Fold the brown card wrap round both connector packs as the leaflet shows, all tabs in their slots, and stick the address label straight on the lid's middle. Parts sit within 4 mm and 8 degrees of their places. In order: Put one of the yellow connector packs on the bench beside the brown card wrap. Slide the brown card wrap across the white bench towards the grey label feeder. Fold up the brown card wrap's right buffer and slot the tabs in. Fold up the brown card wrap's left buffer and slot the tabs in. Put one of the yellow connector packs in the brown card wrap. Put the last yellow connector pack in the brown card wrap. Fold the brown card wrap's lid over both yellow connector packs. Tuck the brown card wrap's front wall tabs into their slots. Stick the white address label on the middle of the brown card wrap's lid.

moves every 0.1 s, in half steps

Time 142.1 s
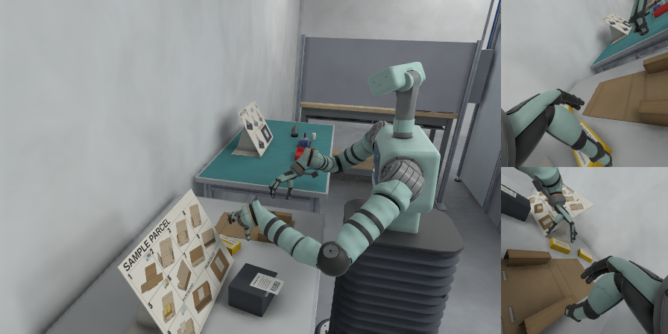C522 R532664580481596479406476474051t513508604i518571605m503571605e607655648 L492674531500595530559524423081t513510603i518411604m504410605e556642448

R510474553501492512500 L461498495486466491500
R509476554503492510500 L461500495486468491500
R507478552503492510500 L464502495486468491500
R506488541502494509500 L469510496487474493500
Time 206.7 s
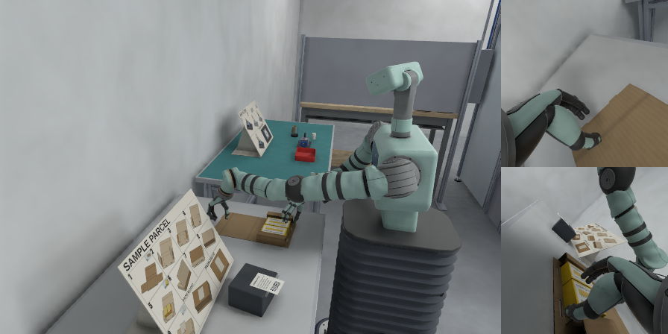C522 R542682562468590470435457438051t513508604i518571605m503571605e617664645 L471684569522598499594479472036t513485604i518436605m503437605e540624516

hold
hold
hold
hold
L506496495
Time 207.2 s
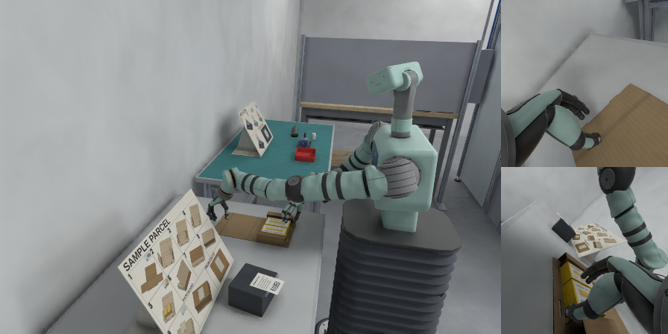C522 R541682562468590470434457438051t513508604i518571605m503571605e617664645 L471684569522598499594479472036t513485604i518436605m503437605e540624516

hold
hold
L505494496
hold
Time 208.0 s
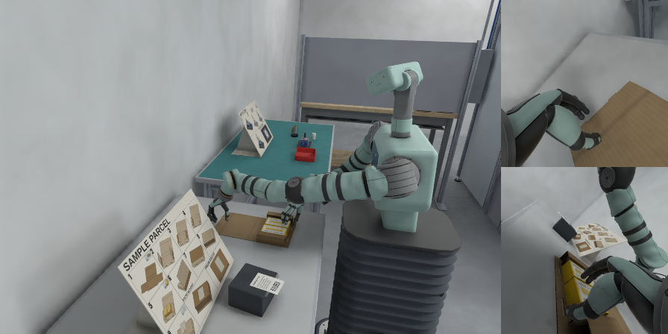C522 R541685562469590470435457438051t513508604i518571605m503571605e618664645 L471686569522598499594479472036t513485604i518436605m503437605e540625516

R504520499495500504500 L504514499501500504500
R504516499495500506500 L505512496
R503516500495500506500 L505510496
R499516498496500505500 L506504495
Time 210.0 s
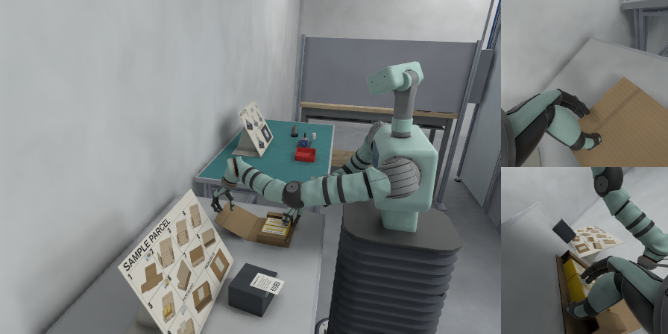C522 R542686562466588467437452439048t513511605i518571605m503571605e620665645 L477672567526596497593474473039t513485604i518437605m503431606e537625506

Rt501484499 L519478495m501520495
Rt501484499 L509502498m501520495
L497528502
Rt502483498 L491542504i500499500m501520495
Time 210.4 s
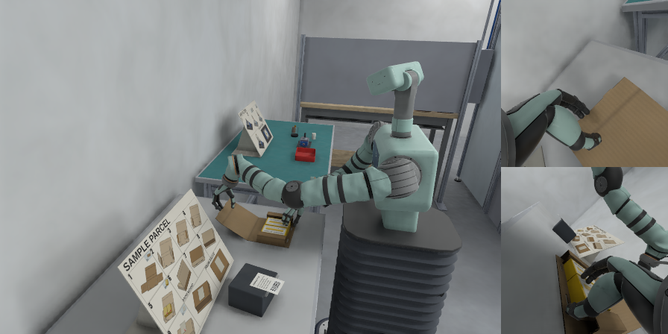C522 R542686562466588467437452439048t512510605i518571605m503571605e620665645 L477670567526596497593474473037t513485604i518437605m503434605e537624506

L491546504t500504500i500495500m501516495
L495540504m501515496
Rt501483499 L500530503i500494500
Rt501483499 L495518504502500499500i500498500
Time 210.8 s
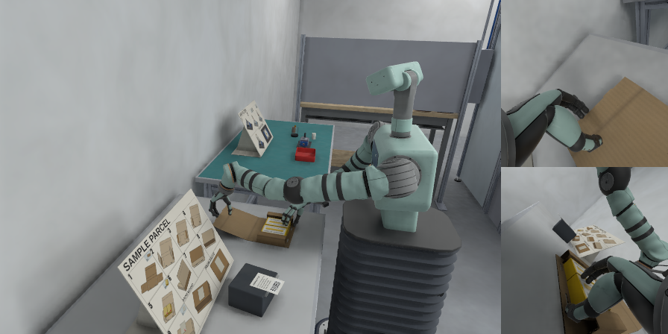C522 R542686562466588467437452439049t513509604i518571605m503571605e620665645 L474679568527596497592473473042t513488604i518433605m504434605e539624513

Rt501484499 L489508506502500503500t500496500i500503500m500508498
L488506504503500508500t500494500i500505500m500499500
L488506504503500510500i500505500m500494501
Rt502484499 Lt500499500i500501500m500498502
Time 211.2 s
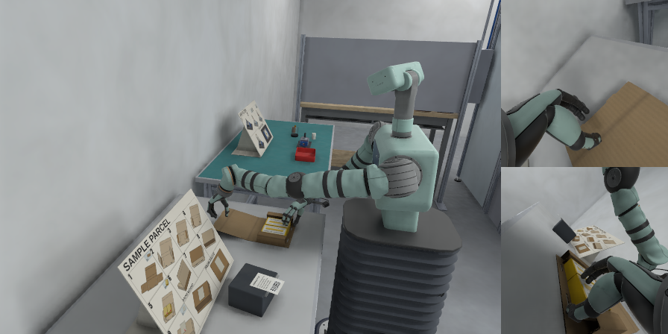C522 R542686562465588467437452439048t512510604i518571605m503571605e620665645 L471682569522598498594478472035t513484604i518436605m504438604e540622518

Rt502485498 L496498498t500496500i500502500m500502501
Lt500500501i500501500m500499500
Rt502486499 Lt500495500i500504500m499500500
Rt502487499 Lt500501500i500501500
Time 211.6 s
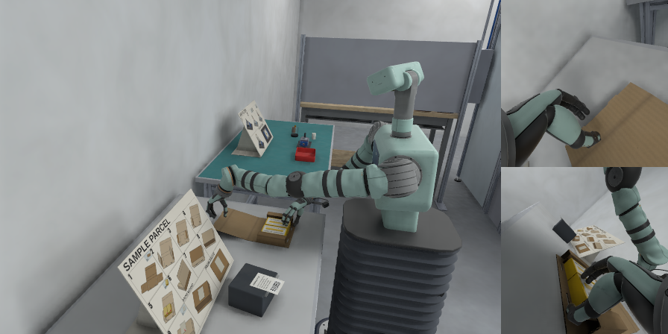C522 R542687562465588467437452439049t513509602i518571605m503571605e620665645 L470682569521598499594479472031t513482605i518439605m503437605e540622518

Rt503488500 Lm500501500
Rt503489499 L500500497t500502500
L498502497
hold
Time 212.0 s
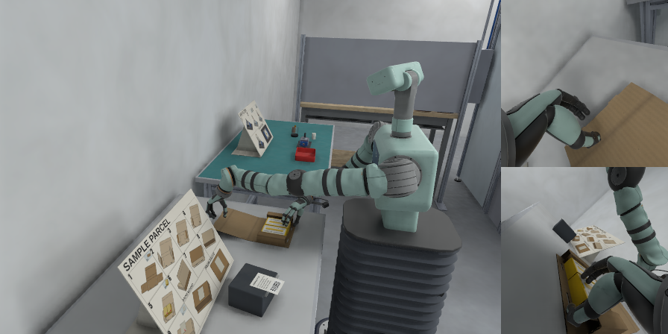C522 R542687562465588467437452439049t513509601i518571605m503571605e621665645 L470682569522598499594479472032t513483604i518438605m504438605e541621520

hold
hold
L507504492500498500500
L510512490500498497500
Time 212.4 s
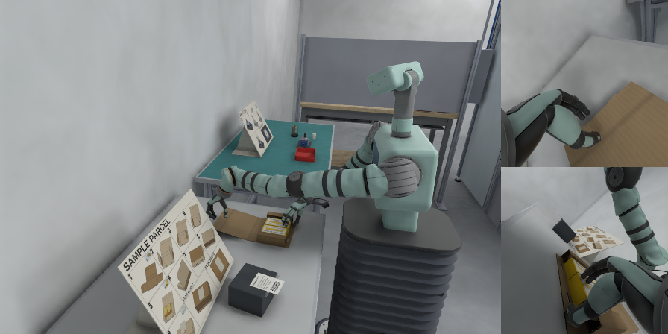C522 R542687562465587466437451439049t513509601i518571605m503571605e621665645 L470683569521598499594479473033t513483604i518438605m504438605e540622519

Rm500499501 L508522491
Rt503489501 L505526496
L508514497
Rt503489500m501499500 L515498493
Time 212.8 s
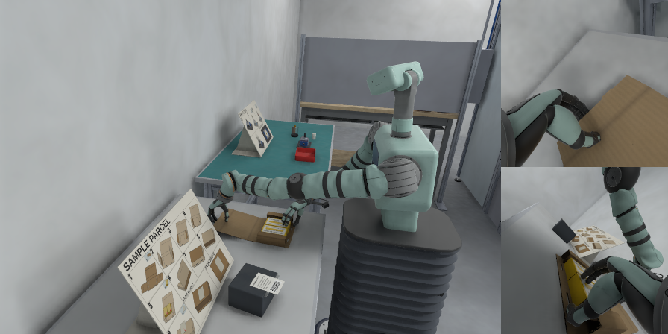C522 R542687563465587466437451439049t513509601i518571605m503571606e621665645 L472687569523597499594478473033t513483604i518438605m504438605e541624519

L514490492499500498500
Rt502488500 L507482492499500496500
L506472495500500493500
L512464496497500492500
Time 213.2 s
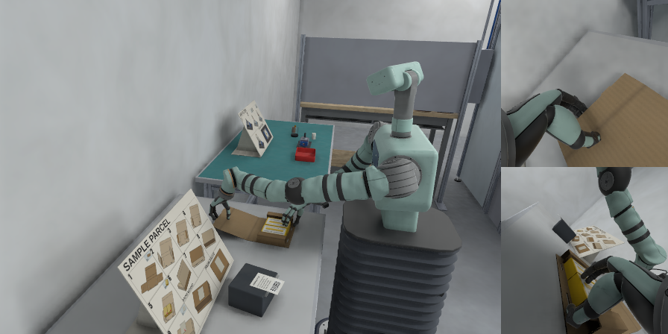C522 R542687562465587466437451439050t513508601i518570605m504571605e621665645 L474683568526597498593474473033t513483604i518438605m504438605e540625514

L518454494496500495500i500501500
Rt502488500 L524446492496500498500
L530444490497502500500
Rm499498500 L534446489496502501500i500502500
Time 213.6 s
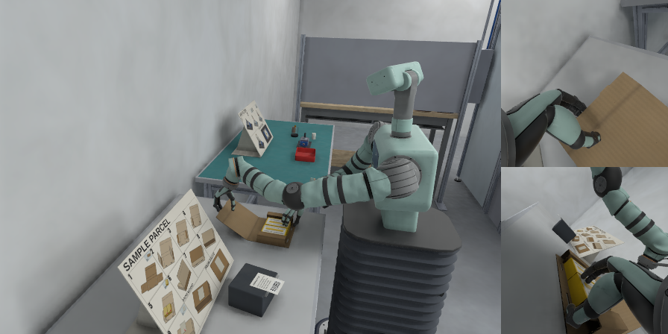C522 R542687562465587466437451439050t513508601i518570605m504571605e621665645 L478673567527596495593473474033t513483604i518437605m504438605e537626506

L540452490i500503500e489496466
Rt502488500 L545454493497502500500e490494470
L550460492
L551466491499500498500m500501500
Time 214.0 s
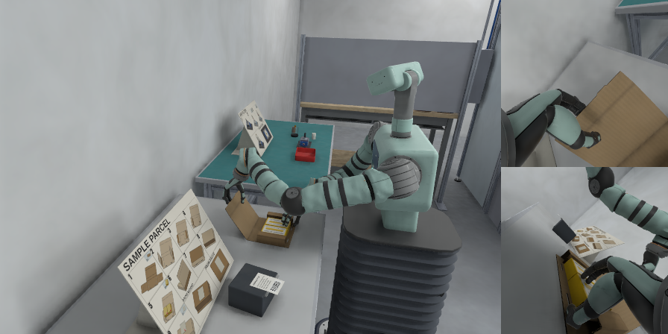C522 R542687562465587466437451439050t513508601i518570605m503571605e621665645 L487663565525597493593474473033t513483604i518439605m504438605e536626498

L556472490
L556478490500500500500
L548486491503500508500
L540494492505500516500
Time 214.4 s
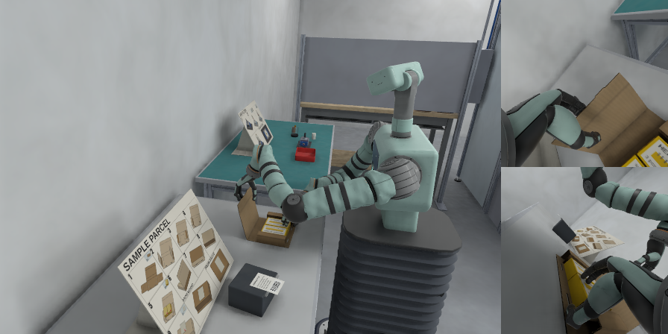C522 R542687562465587466437451439051t513508601i518570605m503571605e621665645 L500659563520598494594480473032t513483604i518439605m504438605e536628491

L534496494506500521500
Rm500499501 L532498493506500521500
L531500491506500521500
L532502493506502521500
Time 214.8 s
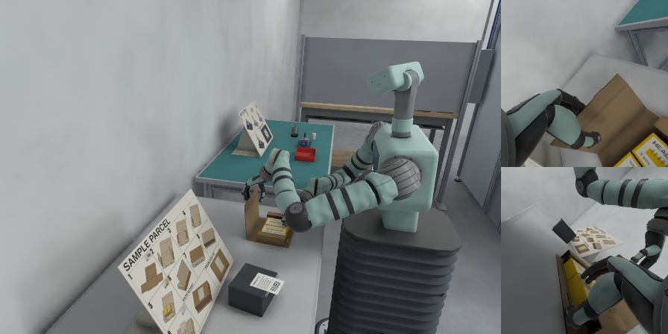C522 R542687562465587466437451439051t513508601i518570605m503571605e621665645 L506659562503600499596497473032t513483604i518439605m504438605e538632485

Rm501499500 L531502491507500522500
L528502491506500521500
L525502493505500516500i499500499
L518502494504500512500t500497500i500501500m500503500
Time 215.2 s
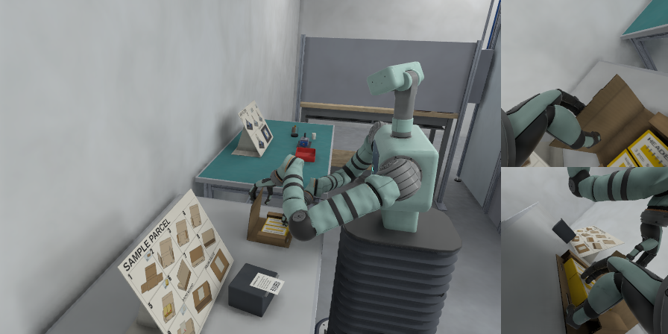C522 R542687562465587466437451439051t513508601i518570605m504571605e621665645 L511659561489599503596511473032t513483604i518439605m504438605e540637480

L502500499500500500500t500495500m500505500
L485496504496500488500i500499500m499500500
Rt501488500 L473494508494500479500t500496500i500499500m500499500
L469494509493500475500t500496500m500498500
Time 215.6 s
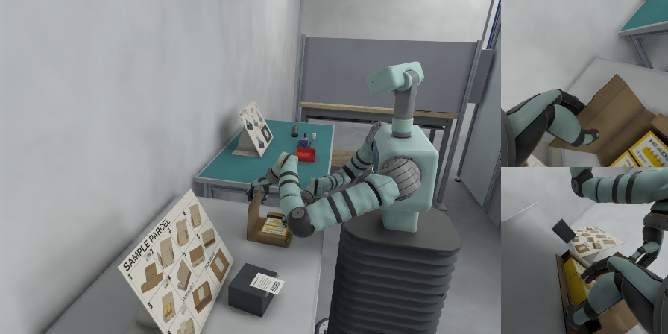C522 R542687562465587466437451439051t513508601i518570605m504571605e621665645 L509659561495600501596505473027t513479604i518439605m503439605e539635482

Rm500498500 L468494507493500475500t500496500
L471494505494500479500t500496500
L477496503495500484500t500496500
L483498501496500485500t500496500
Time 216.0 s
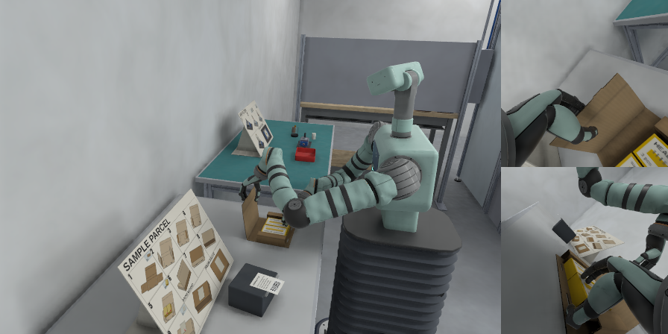C522 R542687562465587466437451439051t513507601i518570605m504571605e621665645 L502659563514599496595486473023t513474604i518438605m503438605e537631487

L490498500t500496500
Lt500496500
Lt500497499i500503500m500502500
Lt501489495i500509498m500505498
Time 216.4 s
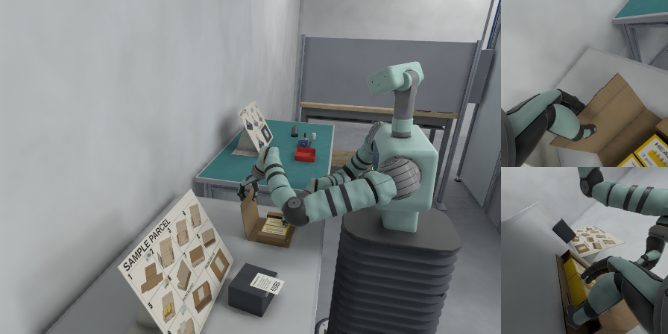C522 R542687562465587466437451439051t513507601i518570605m504571605e621665645 L502659563516599495595484473017t513469604i518439605m503439605e536630488

Rm499498500 Lt502479490i500516496m500509497
Rt501489500 Lt504471483i499522492m500512496
Lt503478486
Lt503482489i499518493m500508498
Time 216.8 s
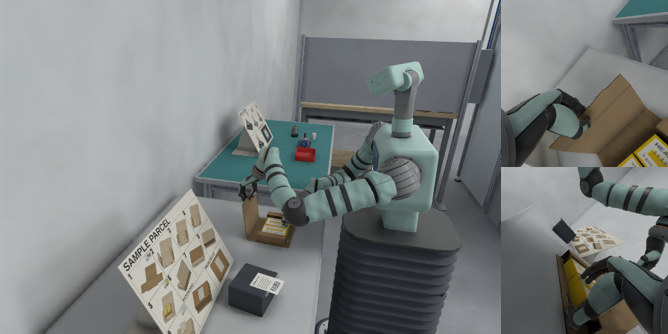C522 R542687562465587466437451439051t513507600i518570605m503571605e621665645 L502659563516599495595484473000t514456598i516447603m503446603e537630488

Rm500498500 Li500519492
Lt503482489m501508497
Lt503480487i501519492m501509497
Lt504479487i501519492
L502496499501500502500
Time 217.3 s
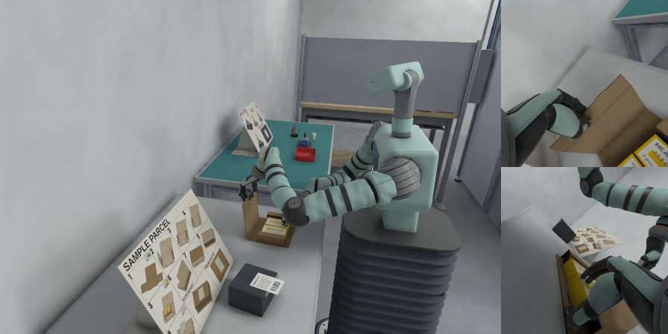C522 R542687562465587466437451439051t513508600i518570605m503571605e621665645 L501659563515599495595484473000t514457599i519448604m504447604e537630488

L506494498503500510500
R500514497 L510492497506500521500
R500516497 L512490496508500527500
L512488496509500528500
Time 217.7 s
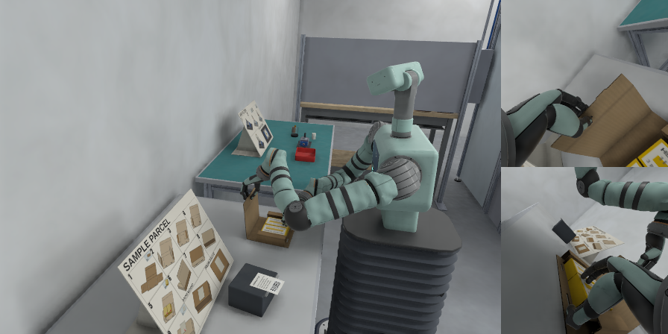C522 R542687562464587466437451439051t513507600i518570605m503571605e621665645 L503658562502600499596498473000t515457600i521449604m504448604e538632485

L522484493509500528500
R500518500 L534480489507500530500
Rt502489500 L545480486507502530500t502479486i496520490m500510495
Rm500497502 L551480484507502530500
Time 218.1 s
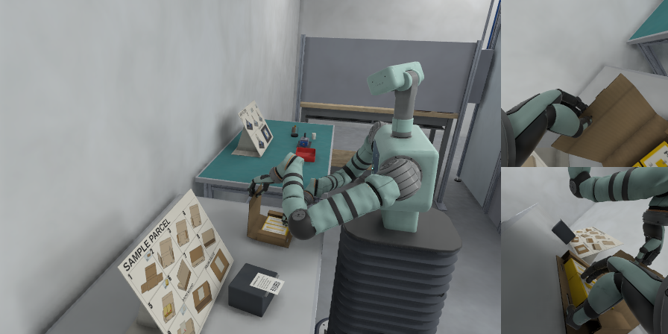C522 R542687562464587466438450440051t513507600i518571605m504572604e621665645 L508655561482598505594519473000t515456600i521449604m504448604e540637479

L558486483510500530500
L561494481510498530500
R497520500502502496500m499495502 L566504477509500531500
L569512478508500534500e530538480
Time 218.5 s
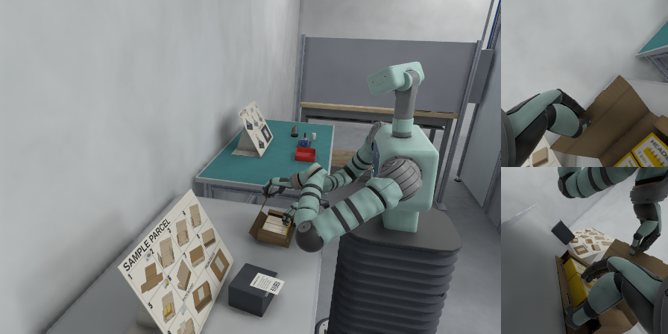C522 R542686562463586465438449440053t513506601i518571605m504573605e622665645 L522654557456589512586545475000t513457600i514448604m504448604e546645475

Rm499494502 L566518477511498534500e529534483
L560524479510500533500
L549524485507500530500
Rm499493502 L537520489508500527500
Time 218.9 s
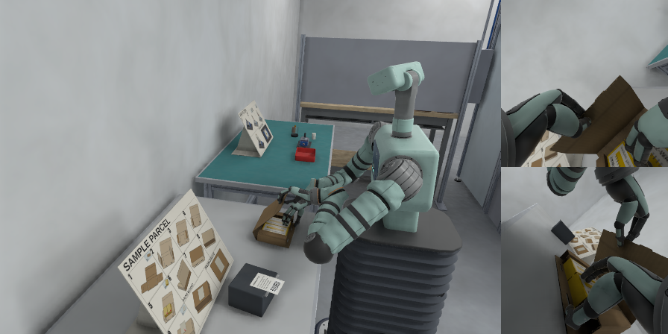C522 R542686562463586465438449440053t514506601i518571605m504573605e622665645 L533658554437576518573565479000t513457600i514448604m504448604e552651471

L524512492506500518500
Rm498492501 L516506495503500510500
hold
Rm498492500
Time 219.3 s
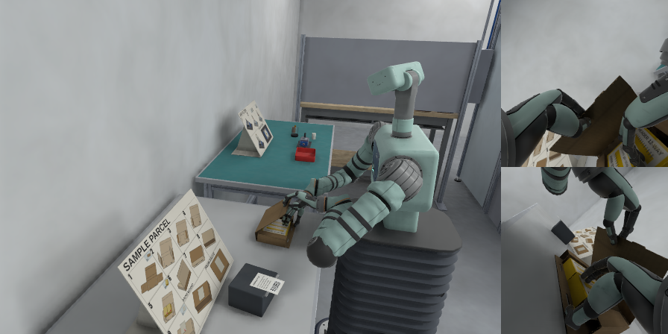C522 R542686562463586465438449440053t514506601i518571605m504572607e621665645 L537661552428567521564574481000t513457600i514449604m504448604e554653470

Rm499492499 L500496500
Rm499492499 L497496500
hold
Rm499491499
Rm499491498 L500496500
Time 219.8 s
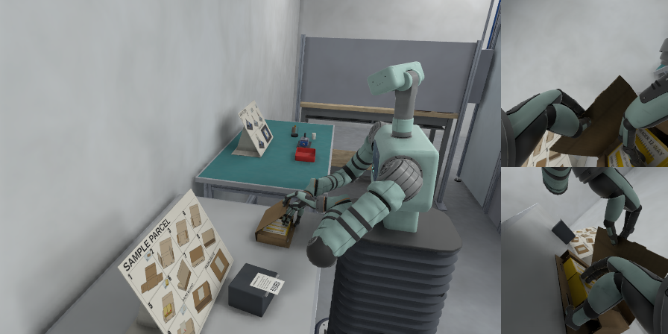C522 R542687562464587466438450440053t514506600i518571605m503572606e621665645 L537661552429567521564574481000t513457600i514449604m504448604e553653470

hold
R500518500m499490498
R499514498507500492500
R500508497510500487500
R500504497512500486500t500491500
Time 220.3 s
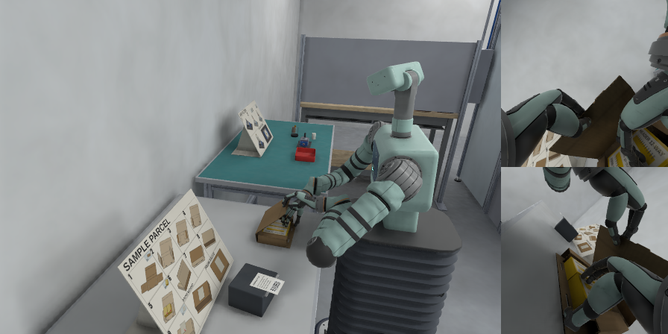C522 R542686561469590470435457437056t514502601i518570605m503571604e618664645 L536661552429567521564574481000t513457600i514449604m504448604e553653470

R503500498510498487500m500491500
R504502502508500491500t499499501
R504504505t499508503
R503506508t499510503m500493500
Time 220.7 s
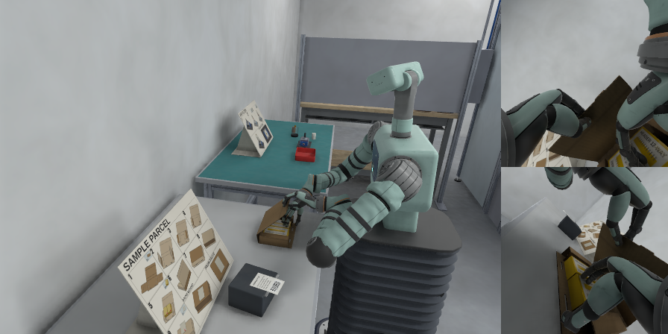C522 R542686561473592473434462435059t513499602i518570605m503570605e615663645 L537661552429567521564574481000t513457600i514449604m504448604e554653470

R503506508t499509503
R502506506m500493500
hold
Rm500493500
Rm500493500
hold
R502506503
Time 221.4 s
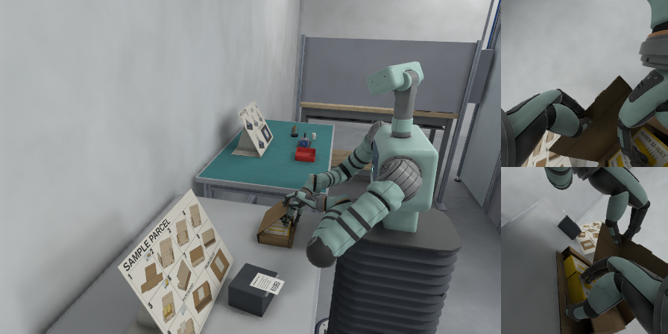C522 R542686562473592473434462435050t513508605i518570605m504570605e616663645 L537661553429567521564574481000t513457600i514449604m504448604e554653470

R504506505
R505506506m500493500
R505506506
R504506505
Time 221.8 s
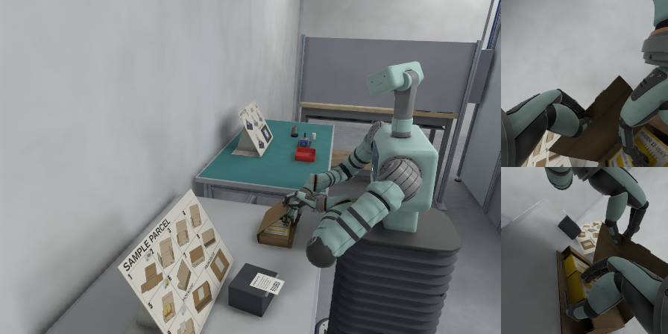C522 R543686563473592473434462435051t513508605i518570605m504573606e616663646 L537661553429567521564574481000t513457600i514449604m504448604e554653470

Rm499491499
Rm499490499
Lt503478486i503521490m500509496
R502506503502500499500t500496500i500504500m499494499
R504510505506494501500t500495500i500505500m499496499
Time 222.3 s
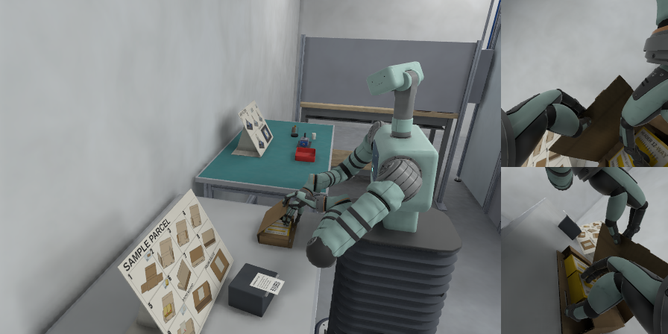C522 R543686563472592473435461435052t513507605i518571605m504572606e617663646 L537661553429567521564574481000t513457600i516449604m503448604e554653470

R505514506511488504500 L500496500500498500500i501520491
R505516506511488504500m500496500 L497492500498494494500
R505518506510492503500t499495499 L494488502497490490500
Rt497493499 L496486501496494488500i499519492e504508512
